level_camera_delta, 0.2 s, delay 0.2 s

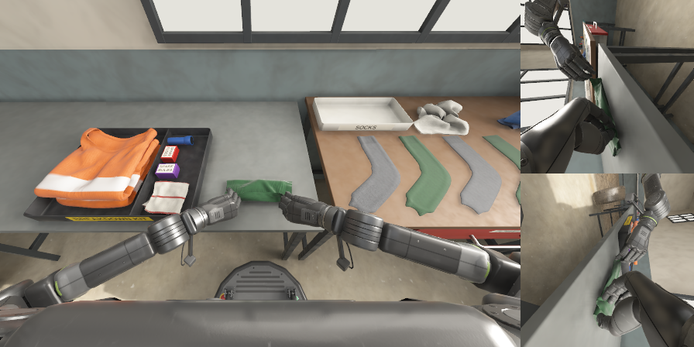R 110 520 241, 0 72 69, -100 0 0, 24, tips 15 27 125, 21 66 125, 4 67 125, -13 66 122, -27 69 109. L -105 535 265, 0 64 77, -100 6 -6, 0, tips 16 -45 122, 22 -58 126, 3 -51 123, -13 -49 122, -28 -51 109. Base. Head 0 52. Camera 562, 0 82 58, 100 0 0

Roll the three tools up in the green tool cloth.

R509487497493500500499t500499500i500501500m500500500r500500500l500500500 L500500500t505464476i496528486m502508496r500500500l500500500 B500500500
